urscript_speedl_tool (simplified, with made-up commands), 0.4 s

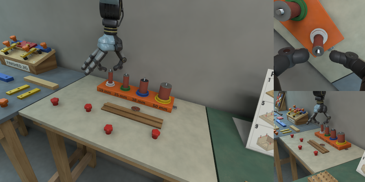R -109 269 671, 1 100 0, -87 1 -49, 35, tips 0 -30 158, 30 123 159, 0 28 161, -30 124 157. Camera 384, 6 49 87, 99 -12 0

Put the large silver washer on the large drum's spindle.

speedl(in_tool([0.107, -0.022, -0.049, -0.06, 0.05, 0.23]), a=5)
rq_move(173)
set_thumb([0.000, -0.007, 0.000])
set_index([0.000, 0.000, 0.000])
set_middle([0.000, 0.007, 0.000])
set_ring([0.000, 0.000, 0.000])
